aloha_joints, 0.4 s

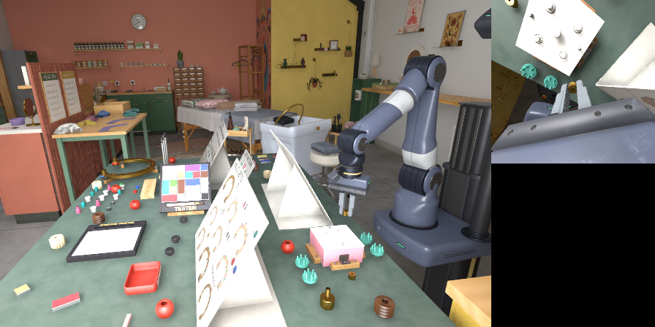R joints -15 15 103 -1 62 -29, 399 88 100, 1 -1 -100, 69 -72 1, 16. Torso joints 411. Base. Camera 889 854 547, -21 -93 -31, -97 23 -3
[-0.258, 0.261, 1.792, -0.010, 1.085, -0.499, 0.15, 0.411, 0.000, 0.000, 0.000]

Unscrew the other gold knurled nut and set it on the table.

[-0.257, 0.220, 1.843, -0.012, 1.080, -0.211, 0.00, 0.411, 0.000, 0.000, 0.000]
